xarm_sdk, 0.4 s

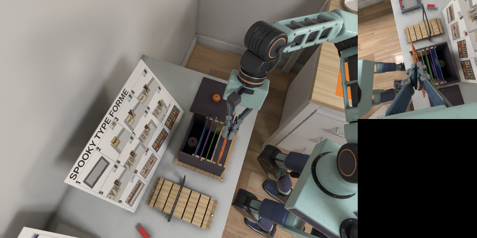R 376 122 227, -11 41 -91, 97 24 -1, 2. Base. Camera 343 408 892, 24 -32 -91, -82 -58 -1
arm.set_servo_cartesian([375.7, 122.0, 227.5, -179.6, -24.9, 103.8])
arm.set_gripper_position(10)
base.move(0.0, 0.0, 0.0)

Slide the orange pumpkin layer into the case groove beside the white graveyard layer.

arm.set_servo_cartesian([376.4, 118.0, 196.4, -179.8, -26.9, 103.9])
arm.set_gripper_position(0)
base.move(-0.2, 0.0, 0.0)
